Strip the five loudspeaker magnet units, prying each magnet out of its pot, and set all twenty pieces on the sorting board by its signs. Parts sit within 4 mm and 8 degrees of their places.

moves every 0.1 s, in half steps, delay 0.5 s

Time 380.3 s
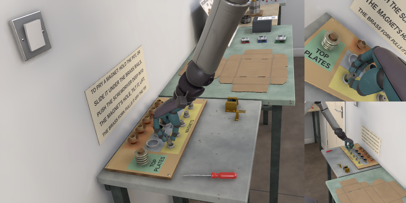C526 R493631447501600500407501537009t515535624i524559625m507559625r490543556l478542551e548504404

R498500504493500479500t501509498i499495499m499495498
R496496505495500482500t501510497e558508674
R494492506494500485500t501509498
R496494505
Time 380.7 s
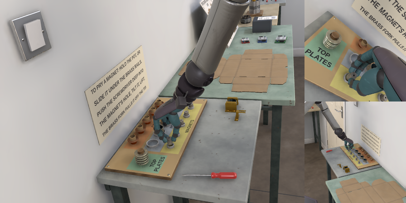C526 R493632447505600498407505537009t515535624i524559625m507559625r490543556l478542551e549502412

R498500501t501506498i499496498m500496498
R499504498t501503499i500498499m500498499r499500501
R497504499t500502499i500499499m500499499r500499502l500499501
R498504501500500504500t500504499r500499503l501499502
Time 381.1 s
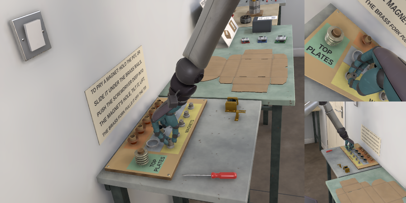C526 R493633447517598495409518536008t515536624i524559625m506559625r490543556l478542551e557502438

R503502501502500508500t500506498i500498499m500498499
R511512496504500511500t500507498i499496499m500497499r500500501
R511506496506500515500t501508498m500496499r500500499l500500499
R510504494505500518500r500501498e431516286
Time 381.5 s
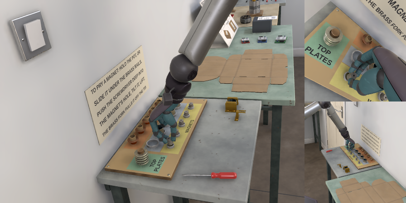C526 R492633448520598493409521536009t515535624i524559625m506558625r490543556l478542551e559504444

R509496495508500523500t501508498l500501498e441540280
R506496499509500525500t500509497i499494498m500496498r499501498
R505498501509500520500
R504500502m500495498
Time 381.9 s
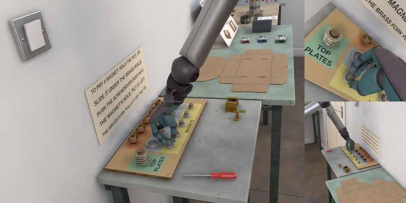C526 R493635448516599494408517536008t515535624i524559625m506559625r490542559l479541553e553503431

R504500502503500505500t500506498i499496499m500496499
Rt500505498i499497499m500497499
Rt500505499r500500501l500500501
Rr500499501
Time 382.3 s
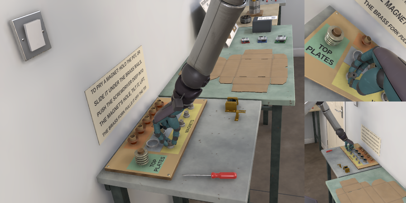C526 R493635447504600498407505537008t515536624i524559625m506559625r490543556l478542551e546509401

hold
Rt500505499i500498500m500498499
Rt500501500i500499500m500499500r500501500
Rt500499500i500501500m500501500r500501499
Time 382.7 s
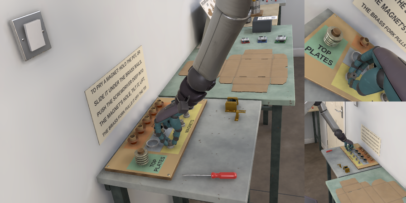C526 R493635447501600500407501537008t514535624i524559625m506558625r489543556l478542551e545510398

Rt500496500i500503500m500504500
Rt500495500i500506500m500506500r500499500
Rt500494500i500506500m500506500r500498504l501498503
Rt501496500i500504500r500500504l500499503
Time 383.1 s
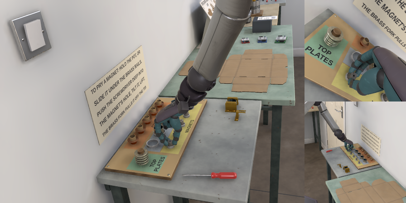C526 R493635447501600500407501537009t514535624i524559625m506558625r490542557l478542552e545510398

Rr500500504l501498505
R501492502r500500504l500500503
R501468502r500499502
R508444507t500493500i500507500m500507500r500500502l500500502
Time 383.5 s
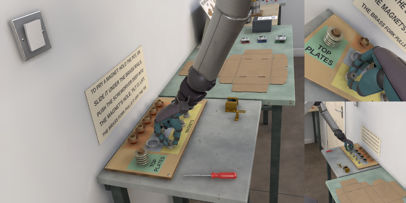C526 R493635447501600500407501537015t514531624i524562625m506562625r490543557l478542552e545510398

R535438529t500490500i500510500m500511500r500500502
R562448552i500509500e521456529
R584468574l501500501
R594484584t500498500r500499501
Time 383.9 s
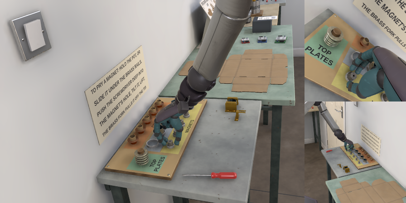C526 R493635447501600500407501536023t515528624i524566625m506566625r490542562l478540557e545510398

R602494589l501499501
R603496591e501504559
R604498590r500499501
R604498590
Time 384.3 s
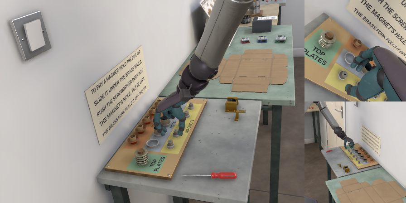C526 R498626452501600500407501537042t515519624i524575625m506576625r490542565l478540559e549501402

R604498590
R603498591e508514578
R604498590e511518579
R604500590
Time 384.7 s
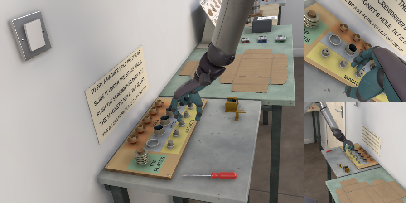C526 R512625464501600500407501537044t515517624i524576625m506577625r490541566l479539560e550501409

R604498590
R599500589
R588506577
R571512561
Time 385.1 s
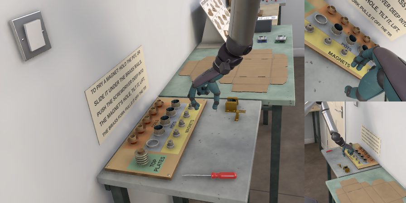C526 R530624481501600500407501536044t515517625i524576625m506577625r490540566l479539560e551503424

R544512537e506524538
hold
R507502505
hold
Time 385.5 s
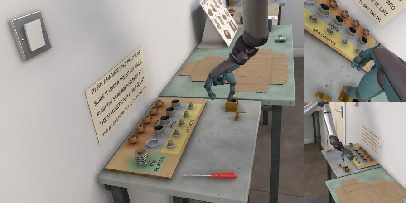C526 R546624495501600500407501536044t515517625i524576625m506577625r490540566l479539560e555506437

R502498499
hold
R502514499
R501540497
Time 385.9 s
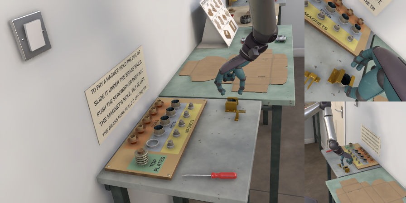C526 R553626501501600500407501536044t515517625i524576625m506577625r490540566l479539560e556509443

R501558497
R501562497
R502546499
hold
R503510498
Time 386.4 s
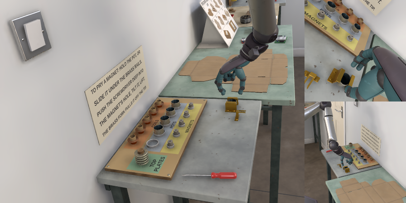C526 R553627501501600500407501537044t515517625i524576625m506577625r490540566l479539560e555510443

R502502499t500502500i500499500m500499500
Rt500505500i500495500m500496500
Rt500505500
Rt500505500i500495500m500496500
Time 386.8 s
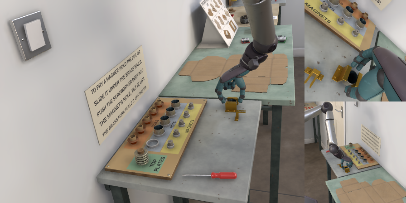C526 R553636501501600500407501537044t515517625i524576625m506577625r490540566l479539560e554516446

Rt500504500i500495500m500496500
Rt500504500i500495500m500496500
Rt500504500i500495500m500496500
Rt500500499i500499500m500496501
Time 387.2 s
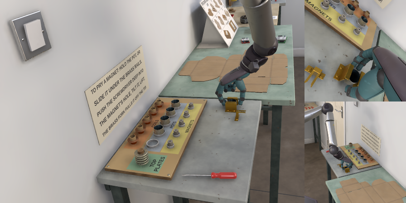C526 R553637501501600500407501537039t515520625i524573625m506574625r490540566l479539560e554517446

Rm500496501
Rt500502500i500498500m501500500
Rt500507499i499496499m500500499r500500499l500500499
Rt501512498i499494499m500498498r500500497l500500497
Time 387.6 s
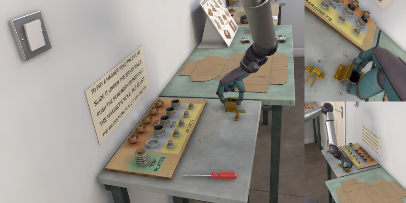C526 R553637501501600500407501537029t515524625i524568626m506570625r490540566l479539560e554517446

Rt501509499i499495499l501500497
R495498503r500500497
R482500508t501507499m500496499r500500497l501501497
R467500514t501508498
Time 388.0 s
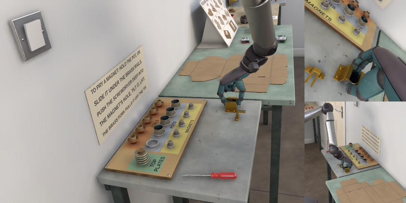C526 R553637501501600500407501537029t515524624i524568626m506568626r490540566l479539560e554517446

R459500517r500500497
R457500518i500495499r500500497l500500498
R454500517t501509498l500500498e492508491
R464488514r500501498e493500488
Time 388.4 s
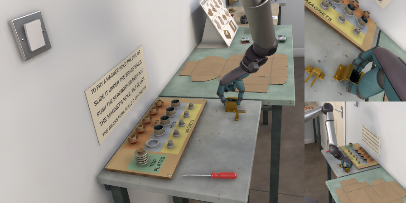C526 R553637501501600500407501537027t515526625i524567626m506568625r490540563l479539557e554517446

R477468508r500501498l500501498
R482440497
R477418483i499494499r500501498
R454424460t501510498l500501499
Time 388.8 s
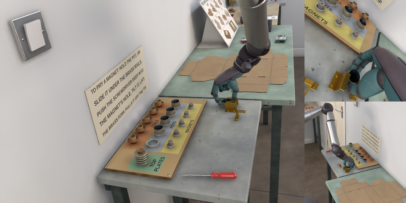C526 R546637504501600500407501536027t515525624i524567626m506568625r490540559l479540554e554518445

R429450439i499494498r499501499
R407478422m500496498r499502499e479474420
R398494413
R396498410t502511498
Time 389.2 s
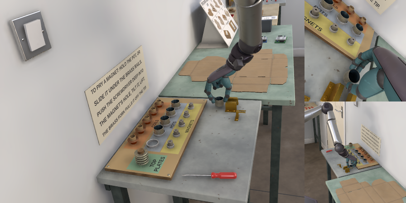C526 R542632505501600500407501537027t515525624i524567626m506568625r490541557l478541552e554512442

R396498410
R394498411
R395500413e486498432
R395500413e488502438
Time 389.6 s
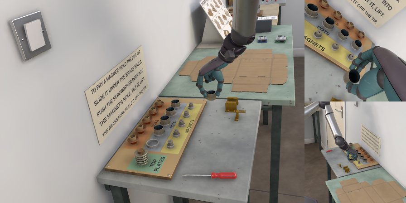C526 R530624496501600500407501537026t515525624i524567625m506567625r490542556l478541551e551506430

R397500412e489504440
R397500412
R397500412
R398500413
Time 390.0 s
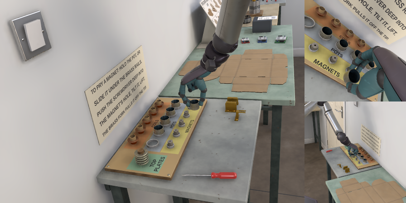C526 R513624482501600500407501537026t515526625i524567625m506568625r490543556l478542551e549504419

R399500415e493510476
R420514433501500502500e489522481
R449532455e482538485
R476538479e483538491
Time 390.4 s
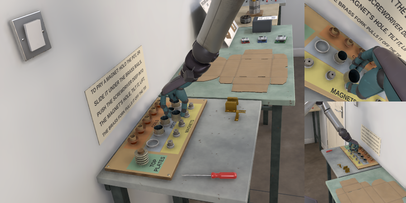C526 R496624468501600500407501537026t515526625i524567625m506568625r490543556l478542551e548504410

R493528492e488528495
Re494516497
hold
hold
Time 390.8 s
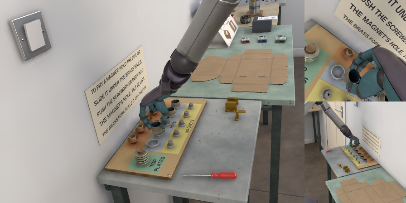C526 R481626455501600500407501536026t515526625i524567625m506568625r490543556l478542551e546507407

hold
hold
hold
hold
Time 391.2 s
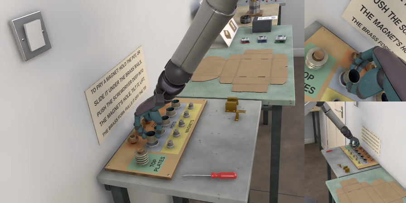C526 R479630453501600500407501537026t515526625i524567625m506568625r490543556l478542551e545510406

R504498502
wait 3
R503498501499500498500
R502500499494500494500e502496524
R498498501491500489500
R497498502486500480500
R498498504483500475500
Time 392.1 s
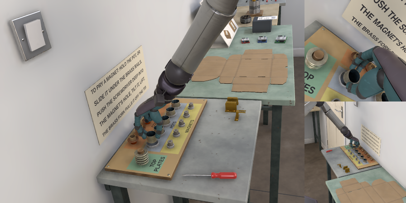C526 R479630453501600500407500536026t515526625i524567625m506568625r490543556l478542551e545511406

R501500502485500474500
R504502502488502479500
R504504502492502486500
R504506502
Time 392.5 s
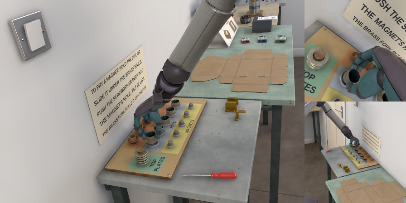C526 R479630453504600497407505536026t515526625i524567625m506568625r490543556l478542551e545510408

R499506503
R496504505501500502500
R498504504503500510500
R503504501506500519500
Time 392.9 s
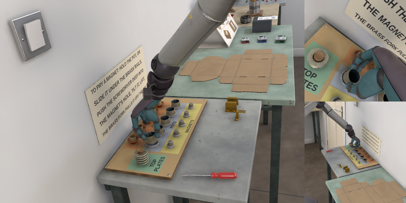C526 R479631453518598489409521535026t515526625i524567625m506568625r490543556l478542551e543516405

R508506498508500526500
R512506498509500525500e528448585
R512504498508500518500
R511504499506500510500
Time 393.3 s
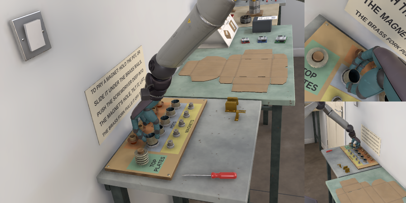C526 R478632453518598489409521535026t515526625i524567625m506568625r490543556l478542551e542518405

R508502498503500505500e509492532
Re503498514
hold
hold
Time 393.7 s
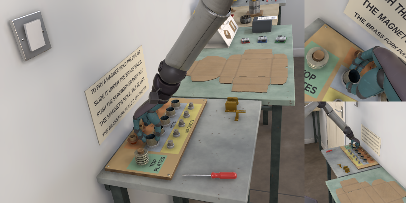C526 R478633453505600493407507536026t515525625i524567625m506567624r490543556l478542551e546511416

hold
hold
R503500501t501506499i499497500m500498500
Rt499500500i500499500m500499500
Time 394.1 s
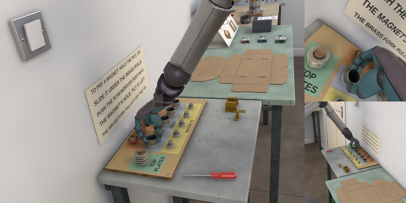C526 R479634453503600494407505536026t515525625i524567625m506567624r490543556l478542551e547509420

Rt500498500i500502500m500502500
Rt500496500i500504500m500504500
Rt500493500i500508500m500508500r500499502l500499501
Rt500495499m500506500r501497503l501497503
Rm500503500r500498506l501498505
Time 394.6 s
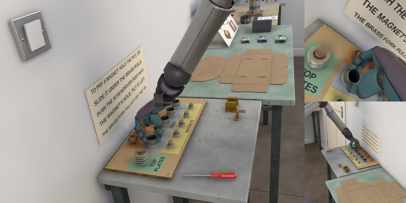C526 R479634453503600494407505536027t515525625i524567626m506568625r490543556l478542551e547509420

Ri499501500r500499504
R504482500r500500503l500500503
R507452500t500501501r500500502l500501503
R525424500t500496501i500504500m500504501r500500502e534432503
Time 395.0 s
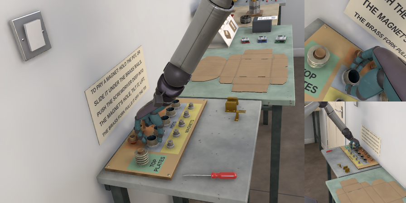C526 R479634453503600494407505536040t515519625i524574626m506575625r490542557l478540552e547509420

R555406499503500501500r500500502l500500502
R589406498503500501500m500504500r500500502
R608410496504500502500r500500502l500500501
R619416494504500502500r500500502l501500501
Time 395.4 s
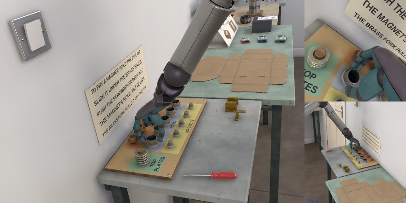C526 R479632453503600494407505536042t515518624i523575626m506575625r490540562l478539557e548508420

R621420493504500502500
R622420495505500501500
R623420497e579420462
R613426496503500501500e580428470
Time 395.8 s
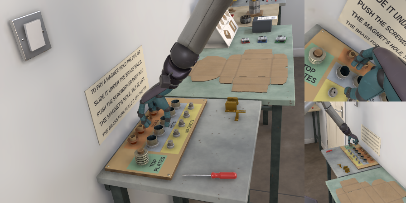C526 R489617453502600496407504536049t515515625i524579626m506579625r490540565l478539559e556492418

R596438496503500501500e575440482
R570456497e558456492
R540476498
hold
